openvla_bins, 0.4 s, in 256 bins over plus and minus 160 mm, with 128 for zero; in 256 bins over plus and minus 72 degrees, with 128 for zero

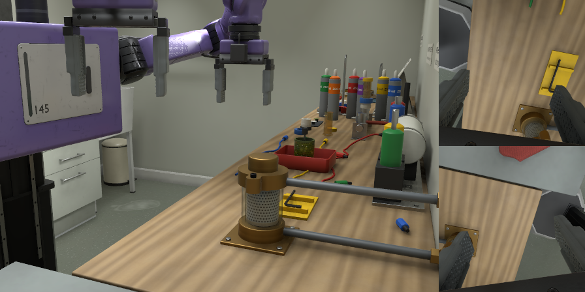R -127 -76 559, -1 98 22, -100 -1 -1, 94. L 52 -104 952, 0 97 22, 93 8 -35, 94. Base. Camera 323, 0 -98 -22

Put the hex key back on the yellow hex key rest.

done
